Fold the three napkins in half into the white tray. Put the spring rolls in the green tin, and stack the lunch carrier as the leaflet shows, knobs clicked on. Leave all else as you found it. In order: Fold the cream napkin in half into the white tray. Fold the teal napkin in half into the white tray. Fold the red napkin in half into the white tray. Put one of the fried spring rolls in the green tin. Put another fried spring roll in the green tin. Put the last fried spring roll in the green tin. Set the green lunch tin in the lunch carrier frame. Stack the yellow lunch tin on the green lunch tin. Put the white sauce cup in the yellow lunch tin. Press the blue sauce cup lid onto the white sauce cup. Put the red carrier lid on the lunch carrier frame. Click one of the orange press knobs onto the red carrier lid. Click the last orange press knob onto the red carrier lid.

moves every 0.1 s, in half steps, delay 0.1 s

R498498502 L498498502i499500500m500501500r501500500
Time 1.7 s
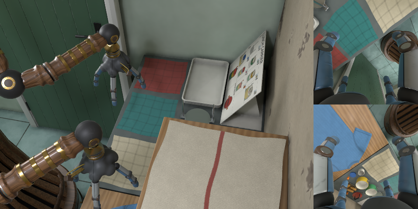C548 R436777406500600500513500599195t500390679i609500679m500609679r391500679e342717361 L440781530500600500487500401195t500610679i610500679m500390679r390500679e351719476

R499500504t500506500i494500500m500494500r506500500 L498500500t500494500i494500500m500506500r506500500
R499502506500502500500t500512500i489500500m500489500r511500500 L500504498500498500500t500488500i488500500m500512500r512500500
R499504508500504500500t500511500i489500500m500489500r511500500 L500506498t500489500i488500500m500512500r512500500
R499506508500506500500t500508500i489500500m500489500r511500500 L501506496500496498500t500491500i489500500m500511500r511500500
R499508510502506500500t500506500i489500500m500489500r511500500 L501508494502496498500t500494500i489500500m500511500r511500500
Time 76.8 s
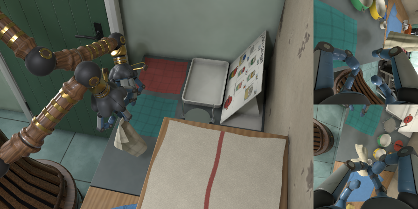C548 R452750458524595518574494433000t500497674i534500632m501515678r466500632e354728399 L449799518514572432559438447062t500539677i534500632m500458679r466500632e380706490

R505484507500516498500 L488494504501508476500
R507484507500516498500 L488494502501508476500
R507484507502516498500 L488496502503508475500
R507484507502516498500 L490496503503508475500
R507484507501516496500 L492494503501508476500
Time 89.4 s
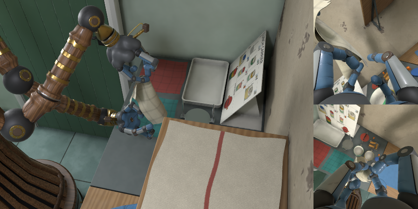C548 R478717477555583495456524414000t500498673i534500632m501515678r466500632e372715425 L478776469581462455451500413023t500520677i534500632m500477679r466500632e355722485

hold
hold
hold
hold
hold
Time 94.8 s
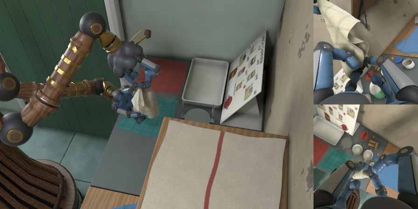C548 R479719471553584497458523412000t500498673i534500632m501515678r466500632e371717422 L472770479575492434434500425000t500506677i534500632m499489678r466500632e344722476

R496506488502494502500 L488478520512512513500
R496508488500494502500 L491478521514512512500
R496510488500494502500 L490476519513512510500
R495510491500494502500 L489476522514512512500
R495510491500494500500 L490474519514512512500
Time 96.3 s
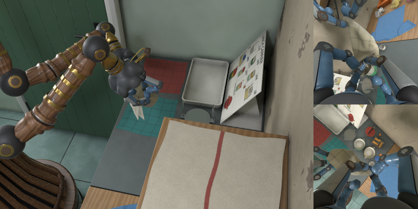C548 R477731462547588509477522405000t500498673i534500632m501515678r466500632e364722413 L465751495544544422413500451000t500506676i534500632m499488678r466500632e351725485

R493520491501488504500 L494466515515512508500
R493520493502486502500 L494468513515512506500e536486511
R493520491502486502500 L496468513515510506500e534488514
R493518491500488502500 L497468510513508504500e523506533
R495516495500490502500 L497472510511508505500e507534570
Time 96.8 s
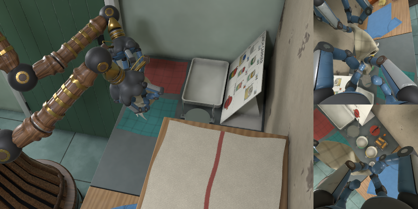C548 R475737460543589515489522403000t500498673i534500632m501515679r466500632e362725411 L463743499532559426408501460000t500506676i534500632m499488678r466500632e359724489

R496516497500490502500 L498472514510508503500e503546596
R494516497500492502500 L498474514510508503500e504542604
R493516495500492502500 L495478509508508503500e505532598
R495514495500490502500 L493480505506506503500e508522588
R495512495500492502500 L492480503504506501500e510514577
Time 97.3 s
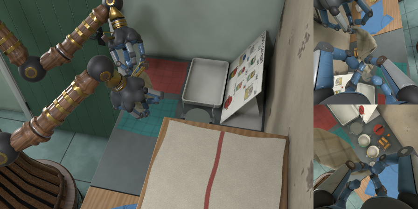C548 R474742459540590519497522402000t500498673i534500632m501515679r466500632e360726409 L463736502524569432405501467000t500506676i534500632m499488678r466500632e360734513

R495512495500492502500 L494482503504506501500e513506569
R495510495500492502500 L496484503504506501500e516502560
R496508497500494502500 L496486503504504501500e516498548
R496506497 L497488504502502502500e513496535
L498492502500502500500e509496519
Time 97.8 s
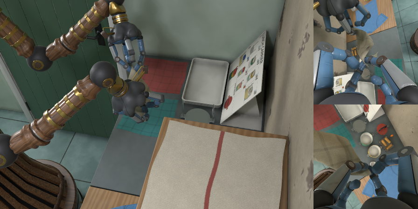C548 R474746458537590522504522403000t500498673i534500632m501515679r466500632e359726408 L462732503519574435404500472000t500506677i534500632m500489678r466500632e362736530

hold
hold
hold
hold
hold
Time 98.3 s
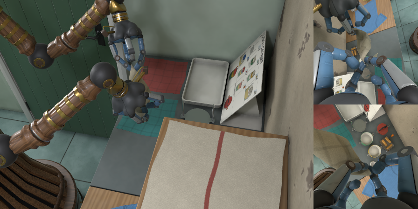C548 R474746458536590522504522403000t500498673i534500632m501515679r466500632e359726408 L462732503518574435404500473000t500506677i534500632m499489678r466500632e362736533

R498498498
hold
hold
hold
hold
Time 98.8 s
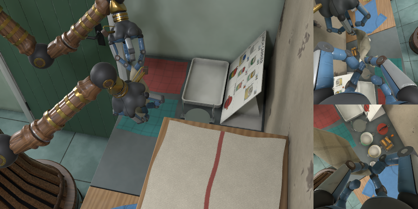C548 R474746458536591522504522403000t500498673i534500632m501515679r466500632e359726408 L462732503518574435404500473000t500506676i534500632m500488678r466500632e363736533

L496498499
R496498499
hold
hold
hold
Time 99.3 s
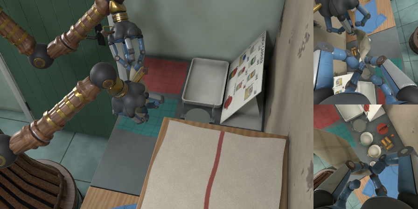C548 R474746458536590522504522403000t500498673i534500632m501515679r466500632e359726408 L462732503518574435404500473000t500506676i534500632m500488678r466500632e362736533

hold
hold
R498498498
hold
hold
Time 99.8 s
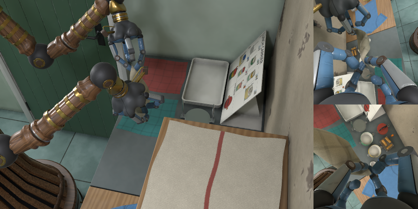C548 R474746458536591522504522403000t500498673i534500632m501515679r466500632e359726408 L462732503518574435404500473000t500506676i534500632m500488678r466500632e362736533

hold
hold
hold
hold
hold
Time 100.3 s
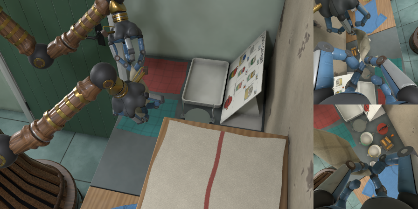C548 R474746458536591522504522403000t500498673i534500632m501515679r466500632e359726408 L462732503518574435404500473000t500506676i534500632m500488678r466500632e362736533

hold
hold
hold
hold
hold
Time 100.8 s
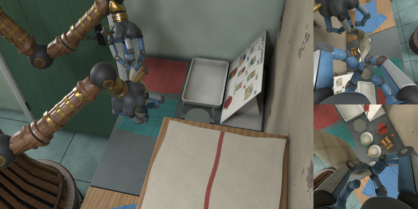C548 R474746458536590522504522403000t500498673i534500632m501515679r466500632e359726408 L462732503518574435404500473000t500506676i534500632m500488678r466500632e362736533

hold
hold
hold
hold
hold
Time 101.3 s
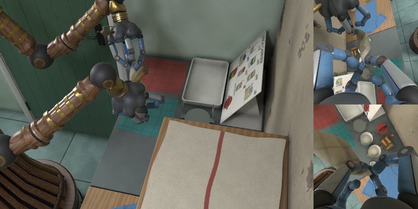C548 R474746458536590522504522403000t500498673i534500632m501515679r466500632e359726408 L462732503518574435404500473000t500506676i534500632m499489678r466500632e362736533

hold
hold
hold
hold
hold
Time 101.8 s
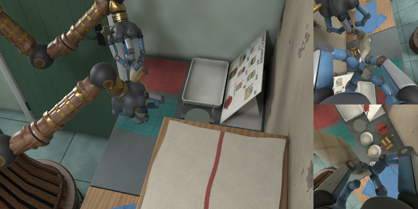C548 R474746458536590522504522403000t500498673i534500632m501515679r466500632e359726408 L462732503518574435404500473000t500506676i534500632m499489678r466500632e362736533

hold
hold
hold
hold
hold
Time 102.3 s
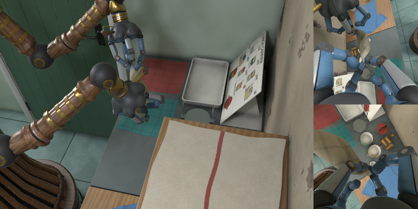C548 R474746458536590522504522403000t500498673i534500632m501515679r466500632e359726408 L462732503518574435404500473000t500506676i534500632m499489677r466500632e362736533

hold
hold
hold
hold
hold
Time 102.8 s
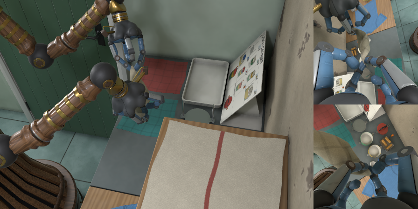C548 R474746458536591522504522403000t500498673i534500632m501515679r466500632e359726408 L462732503518574435404500473000t500506676i534500632m499489678r466500632e362736533

hold
hold
hold
Rt500488503m499507500
hold
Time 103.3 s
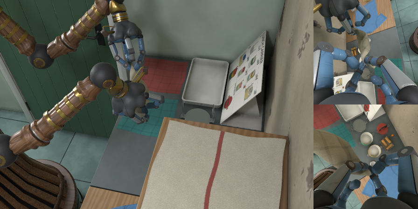C548 R474746458536590522504522403000t500498673i534500632m501515679r466500632e359726408 L462732503518574435404500473000t500506676i534500632m499489677r466500632e362736533

Rt500488503
Rt500488502m500507500
Rt500488502m500507500
Rt500492500
hold
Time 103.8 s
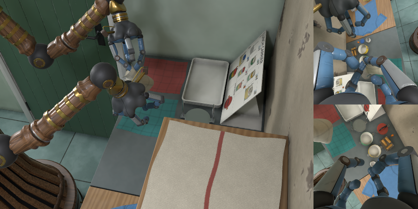C548 R474746458536591522504522403025t500479677i534500632m500524678r466500632e359726408 L462732503518574435404500473000t500506676i534500632m499490677r466500632e362736533

hold
hold
hold
Rt500500501
hold
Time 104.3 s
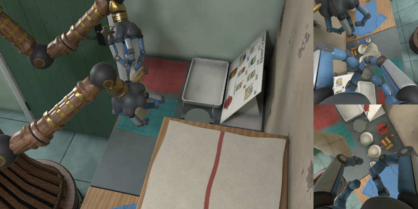C548 R474746458536590522504522403032t500476676i534500632m500527679r466500632e359726408 L462732503518574435404500473000t500506676i534500632m499490677r466500632e362736533

R493498493498498498500
R488500485493498495500 L498498500500498500500
R482500474491496491500 L496498501500496500500
R475502467489496489500 L496498501500496500500
R470504460486496488500 L496498499500496500500
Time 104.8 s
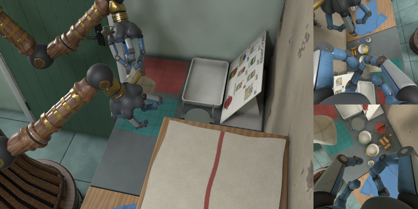C548 R472747454539590519507518402032t500476677i534500632m500527679r466500632e356728407 L462732503519574435404500472000t500506676i534500632m499490677r466500632e362736533

R468508458486494486500 L496498501500494500500
R466510458486492484500e446532487 L496500501500494500500
R465512462485492482500e436534492 L496500501500494500500
R464514474489490479500e430536503 L498498500500494500500
R464518491493488479500 L498496500500494500500
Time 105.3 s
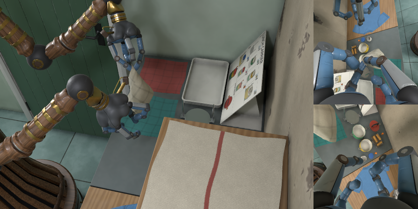C548 R464749443552585511515503401032t500476677i534500632m500527679r466500632e341738404 L462732504522574437406500467000t500506676i534500632m499490677r466500632e360737532

R466522500495488478500 L498498500500492500500
R467526506497486478500 L498498500500492498500
R465530507499486478500 L498498500500492498500
R463534509503484477500 L498498500500492500500
R461538509505482477500 L500498500500494500500
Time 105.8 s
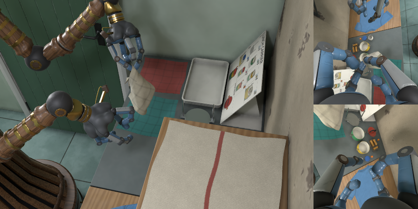C548 R456755443566573515527496404032t500476677i534500632m500527679r466500632e316748412 L462732504527574438408500460000t500506676i534500632m499490677r466500632e358738532

R461542509505482477500 L500496500500494500500
R461544511507482477500 L500496500500494500500
R461546511511482478500 L500496498502494500500
R461548511512480480500 L502498498502494500500
R463548511512480482500 L502496498500494500500
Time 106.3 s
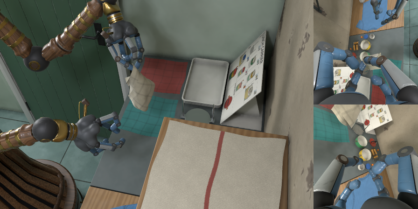C548 R446766447576557532543494410032t500476677i534500632m500527679r466500632e291752429 L463731504530574440411500455000t500506676i534500632m499490677r466500632e357739532

R465546511514480482500 L502496498500494500500
R467546510514480484500 L500496498500496498500
R471542510514482486500 L500496498500496498500
R473536512515484488500 L500496500500496500500
R477530509511486492500
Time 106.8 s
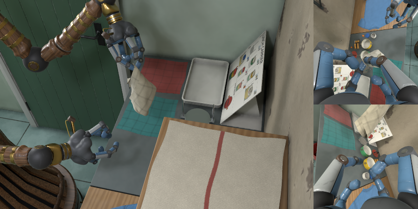C548 R437778451576539552558497419032t500476677i534500632m500527679r466500632e281751436 L464731504534574442413500450000t500506676i534500632m499490677r466500632e357739531

R483524508509488495500 L500498498500498500500
R489514506505492495500
hold
hold
hold
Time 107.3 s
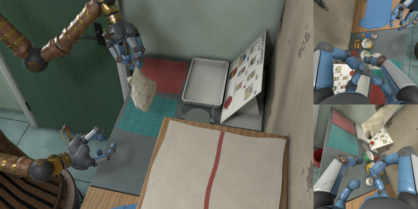C548 R433784453573531561565499424032t500476677i534500632m500527679r466500632e281751435 L465731503534574442414500449000t500506676i534500632m499490677r466500632e357739531

hold
hold
Rt500504500m500495500 L498498500
Rt500507500m500493500
Rm500493500
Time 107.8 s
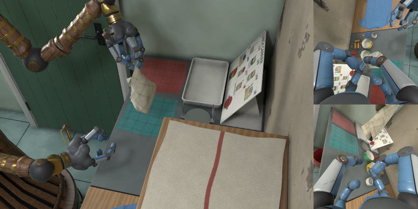C548 R433784453573531561565499424030t500476678i534500632m500526679r466500632e281751435 L465731504534574442414500449000t500506676i534500632m499490677r466500632e357739531

hold
hold
hold
hold
hold
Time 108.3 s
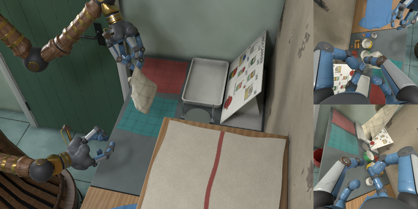C548 R433784453573531561565499424018t500482678i534500632m500520679r466500632e281751435 L465731504534574442414500449000t500506676i534500632m499490677r466500632e357739531

hold
hold
R499482504506498501500
R501462510515496504500
R504446516519494508500
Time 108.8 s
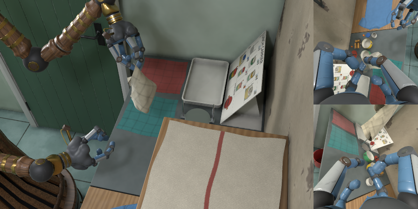C548 R433782453572531562565501424018t500483678i534500632m500520679r466500632e281751435 L465731504534574442414500449000t500506676i534500632m499490677r466500632e357739531

R507436521521492509500
R510430529525490509500
R511424535527490508500
R513426541527490508500
R518430544527490508500
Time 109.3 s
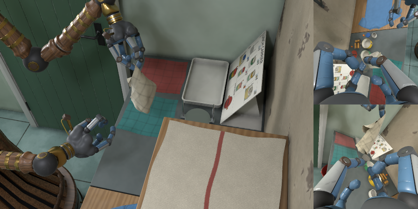C548 R436764461565522573569523431018t500483678i534500632m500520679r466500632e287752430 L465731504534574442414500449000t500506676i534500632m499490677r466500632e357739531

R520436548523492507500
R521444552521494505500
R521456556517494506500
R523466553513496504500
R523476551510498501500
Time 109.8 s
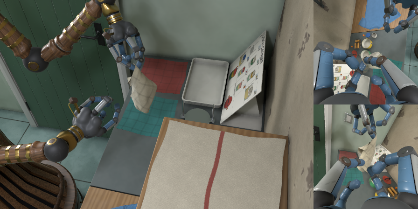C548 R442748475558511581571541443018t500483678i534500632m500520679r466500632e297752423 L465731504534574442414500449000t500506676i534500632m499490677r466500632e357739531

R522486547506498499500
R520494546
R521498540
R518502532500502500500
R515502524
